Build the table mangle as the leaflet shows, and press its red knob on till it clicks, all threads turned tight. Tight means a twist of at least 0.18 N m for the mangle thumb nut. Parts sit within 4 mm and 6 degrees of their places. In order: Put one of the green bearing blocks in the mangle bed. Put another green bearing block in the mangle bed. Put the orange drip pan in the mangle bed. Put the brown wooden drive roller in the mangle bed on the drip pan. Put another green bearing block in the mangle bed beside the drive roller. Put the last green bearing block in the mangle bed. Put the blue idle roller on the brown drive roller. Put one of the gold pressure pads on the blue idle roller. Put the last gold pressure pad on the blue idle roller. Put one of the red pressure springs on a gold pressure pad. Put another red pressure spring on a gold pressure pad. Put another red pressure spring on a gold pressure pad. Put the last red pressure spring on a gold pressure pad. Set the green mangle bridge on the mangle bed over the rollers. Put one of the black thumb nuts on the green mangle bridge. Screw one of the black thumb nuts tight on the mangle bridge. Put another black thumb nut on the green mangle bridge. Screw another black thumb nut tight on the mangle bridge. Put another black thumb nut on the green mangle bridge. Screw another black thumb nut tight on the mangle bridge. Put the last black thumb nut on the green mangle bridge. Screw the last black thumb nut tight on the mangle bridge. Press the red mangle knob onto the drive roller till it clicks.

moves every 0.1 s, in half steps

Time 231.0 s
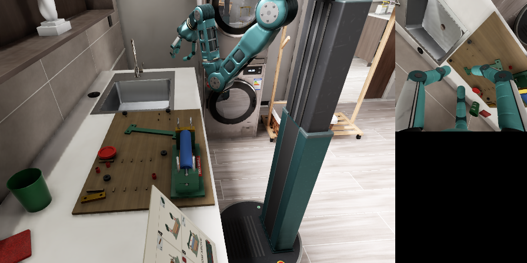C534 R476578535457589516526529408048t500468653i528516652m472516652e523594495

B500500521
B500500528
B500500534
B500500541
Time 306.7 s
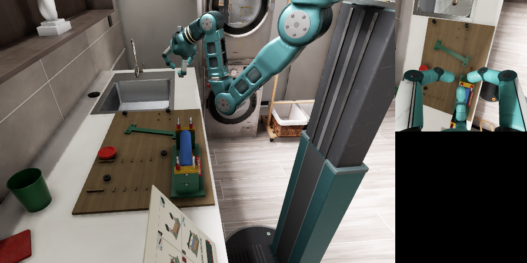C534 R479579482475591532592533479027t500478636i519511636m481511636e527594446

B500500509
B500500518
B500500525
B500500532
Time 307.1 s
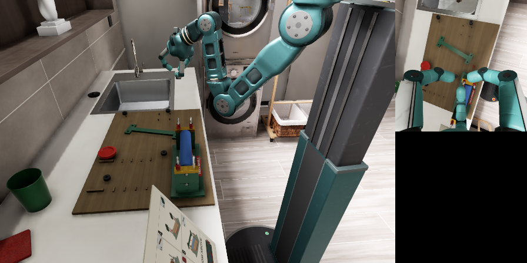C534 R476579476473591530593533484027t500478636i519511636m481511636e526594444

R499500498 B500500538
R499500498500498500500 B500500544
R500500498 B500500549
B500500555
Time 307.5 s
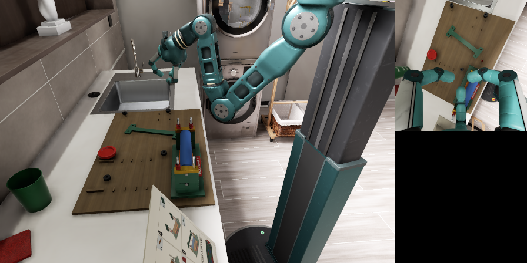C534 R469579461469591526594533497027t500478636i519511636m481511636e523594436

R500500498 B500500561
B500500566
B500500570
B500500573
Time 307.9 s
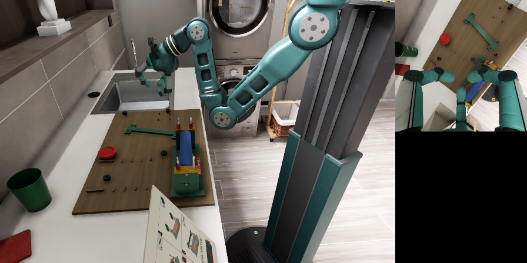C534 R462579436464591519593533516027t500478636i519511636m481511636e520594424

B500500578
B500500580
B500500582
B500500584
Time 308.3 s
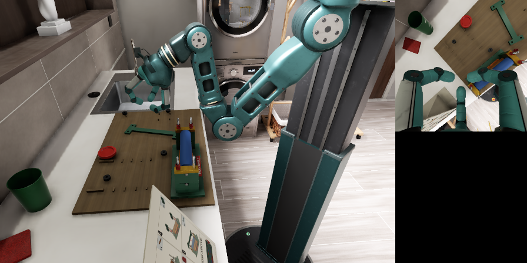C534 R461579407461591510587533538027t500478636i519511636m481511636e520594408

R501498498 B500500586
B500500587
B500500587
R500500500 B500500586
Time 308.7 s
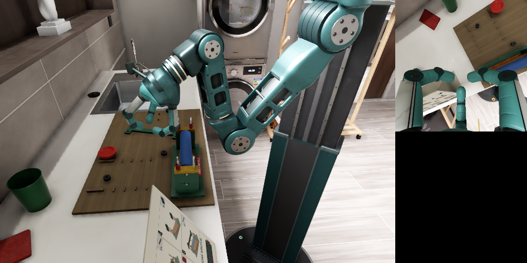C534 R468579375459591500574533559027t500478636i519511636m481511636e524594391

B500500584
B500500582
B500500580
B500500577
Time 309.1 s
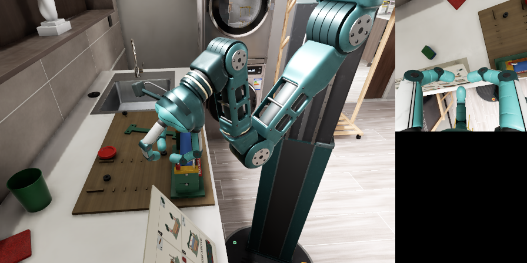C534 R481579348461591490558533575027t500478636i519511636m481511636e532594377

B500500574
B500500570
B500500566
B500500560
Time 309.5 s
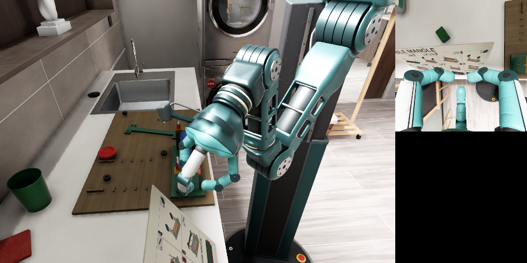C534 R497579328463591482541533585027t500478636i519511636m481511636e542594367

R499500503 B500500555
B500500549
R498500501 B500500543
B500500537
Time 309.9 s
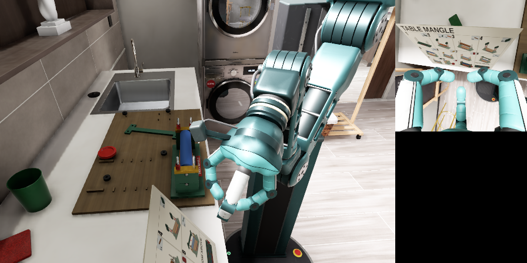C534 R510579316466591477529533590027t500478636i519511636m481511636e550594361

B500500530
B500500523
B500500516
R499500503 B500500510
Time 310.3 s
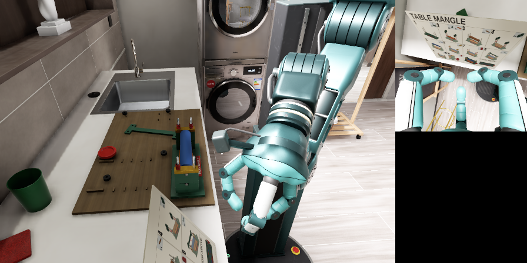C534 R517579312468591475523533592027t500478636i519511636m481511636e554594359

hold
R498500501
hold
hold
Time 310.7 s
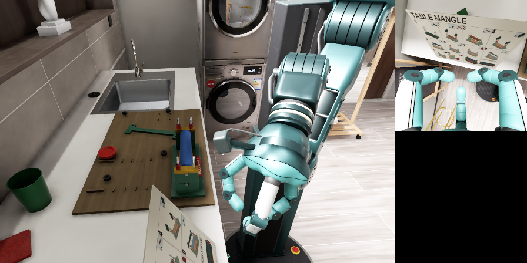C534 R517579312468591475523533592027t500478636i519511636m481511636e554594359

hold
hold
B497500500
B490500500
B481500500
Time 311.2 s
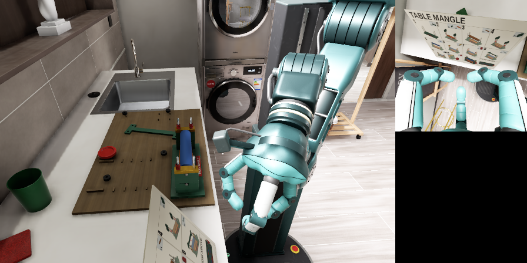C534 R517579313468591476523533592027t500478636i519511636m481511636e554594360

B472500500
B463500500
B456500500
B449500500
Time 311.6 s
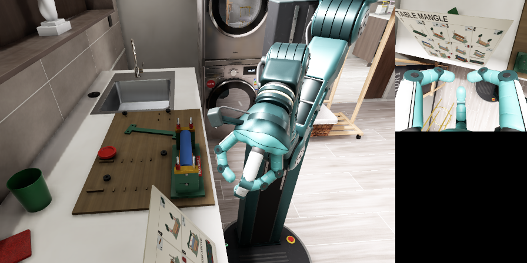C534 R516579331468591475523533592027t500478636i519511636m481511636e553594375

B444500500
B439500500
B434500500
B431500500
